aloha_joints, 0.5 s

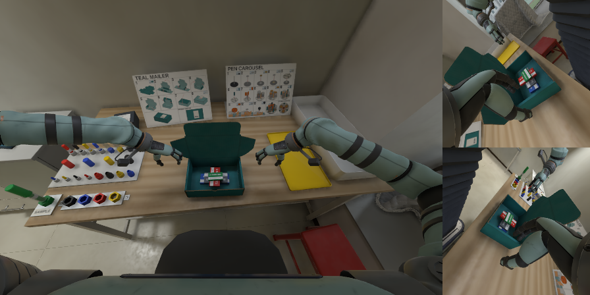R joints 37 62 -41 112 110 -73 -16, 396 -180 183, -1 0 -100, 16 99 0, 50, tips 12 8 105, 18 70 105, 3 71 105. L joints 84 75 -105 114 130 -32 -44, 396 197 183, 0 0 -100, -18 98 0, 50, tips 13 -8 105, 18 -71 105, 3 -71 105. Torso joints 340. Base. Head 0 49. Camera 90 0 664, 62 0 -78, 0 -100 0
[1.471, 1.315, -1.833, 1.982, 2.265, -0.559, -0.765, 0.62, 0.013, -0.008, 0.105, 0.018, -0.071, 0.105, 0.003, -0.071, 0.105, 0.652, 1.079, -0.717, 1.963, 1.928, -1.272, -0.273, 0.62, 0.012, 0.008, 0.105, 0.018, 0.070, 0.105, 0.003, 0.071, 0.105, 0.340, 0.000, 0.000, 0.000, 0.001, 0.860]

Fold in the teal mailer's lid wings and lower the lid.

[1.442, 1.239, -1.652, 1.750, 2.592, -0.985, -1.010, 0.62, 0.013, -0.008, 0.105, 0.018, -0.070, 0.105, 0.003, -0.071, 0.105, 0.924, 0.892, -0.798, 1.668, 2.213, -1.559, -0.500, 0.62, 0.012, 0.008, 0.105, 0.018, 0.070, 0.105, 0.003, 0.071, 0.105, 0.340, 0.000, 0.000, 0.000, 0.001, 0.860]
